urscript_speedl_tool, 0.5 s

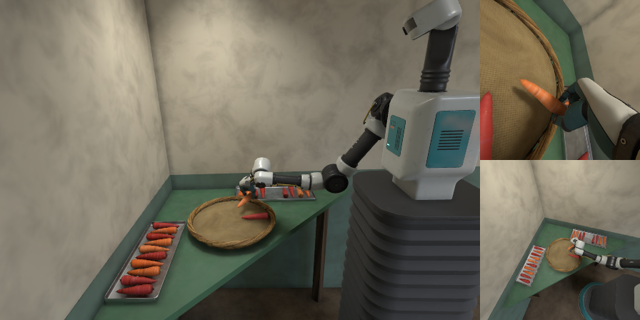R 19 626 1191, 17 96 22, -80 0 60, 13, tips 14 28 124, 15 67 125, 7 45 62, -10 42 56, -22 42 51. Base. Camera 717, -2 34 94, 100 5 0

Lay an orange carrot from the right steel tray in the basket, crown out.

speedl(in_tool([0.003, -0.001, 0.018, 0.00, 0.00, 0.00]), a=5)
rq_move(255)
set_thumb([0.000, 0.000, 0.000])
set_index([0.000, 0.000, 0.000])
set_middle([0.000, 0.000, 0.000])
set_ring([0.000, 0.000, 0.000])
set_little([0.000, 0.000, 0.000])
set_base([0.000, 0.000, 0.000])
